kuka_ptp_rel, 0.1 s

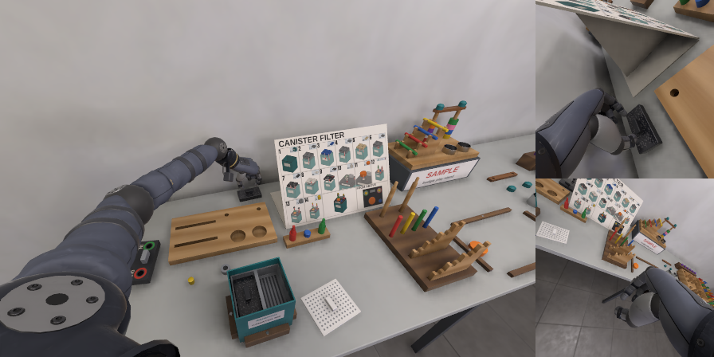R joints 54 107 -44 126 109 -56 -9, 385 -370 292, 0 0 -100, 85 52 0, 5, tips 15 32 125, 15 61 126, 7 44 74, -10 40 66, -21 39 60. L joints 52 51 -46 54 87 -53 -57, 652 476 57, 13 16 -98, -78 63 0, 23, tips 15 -21 125, 15 -73 126, 6 -43 74, -10 -41 66, -21 -39 59. Torso joints 766. Base. Head 33 39. Camera 122 47 629, 66 43 -62, 54 -84 0

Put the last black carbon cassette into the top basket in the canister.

R: PTP_REL {A1 -0.01, A2 -0.03, A3 0.04, A4 0.00, A5 -0.03, A6 -0.03, A7 0.05}
R: GRIP(5.1)
L: PTP_REL {A1 -0.38, A2 -0.53, A3 0.15, A4 -0.92, A5 0.17, A6 0.46, A7 -0.85}
L: GRIP(25.7)
L: SET_thumb({thumb_x 0.1, thumb_y 4.1, thumb_z 0.0})
L: SET_index({index_x 0.1, index_y -4.2, index_z 0.0})
